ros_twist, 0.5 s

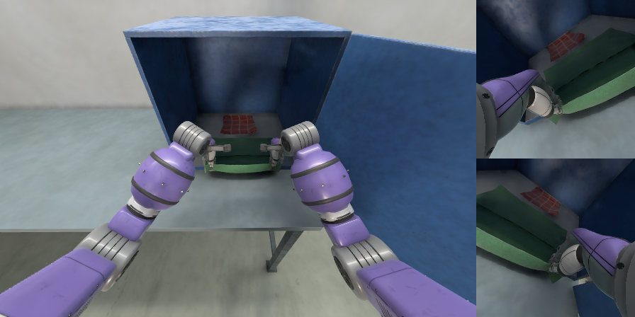R 586 -135 874, 1 1 -100, 100 -4 1, 0, tips 15 38 125, 22 51 126, 3 48 125, -13 47 122. L 583 98 873, 1 -2 -100, -100 -7 -1, 0, tips 14 -38 125, 22 -51 126, 3 -49 125, -12 -47 122. Base. Head 0 45. Camera 171 0 1306, 71 0 -71, 0 -100 0

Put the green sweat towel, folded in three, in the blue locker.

right_twist: {linear: {x: 0.072, y: 0.001, z: 0.048}, angular: {x: 0.00, y: 0.02, z: 0.00}}
right_gripper: {position: 0.000}
right_thumb: {thumb_x: -0.001, thumb_y: 0.003, thumb_z: -0.002}
right_index: {index_x: 0.000, index_y: 0.000, index_z: 0.000}
right_middle: {middle_x: 0.000, middle_y: 0.000, middle_z: 0.000}
right_ring: {ring_x: 0.000, ring_y: 0.000, ring_z: 0.000}
left_twist: {linear: {x: 0.072, y: 0.001, z: 0.049}, angular: {x: 0.00, y: 0.02, z: 0.00}}
left_gripper: {position: 0.000}
left_thumb: {thumb_x: 0.000, thumb_y: 0.000, thumb_z: 0.000}
left_index: {index_x: 0.000, index_y: 0.000, index_z: 0.000}
left_middle: {middle_x: 0.000, middle_y: 0.000, middle_z: 0.000}
left_ring: {ring_x: 0.000, ring_y: 0.000, ring_z: 0.000}
cmd_vel: {linear: {x: 0.000, y: 0.000}, angular: {z: 0.000}}
head: {pan: 0.00, tilt: 0.00}
